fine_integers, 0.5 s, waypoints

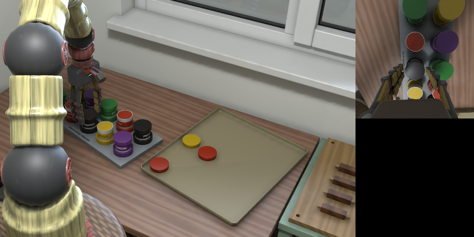R 473 467 82, 0 -1 -100, 100 8 0, 68. Base. Camera -318 -705 1117, 57 56 -60, 71 -70 2
47336,46712,8214,21254,23029,-158,6799,0,0,0

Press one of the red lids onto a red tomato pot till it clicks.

47947,43169,11464,21292,23071,-288,6795,1,10,-1
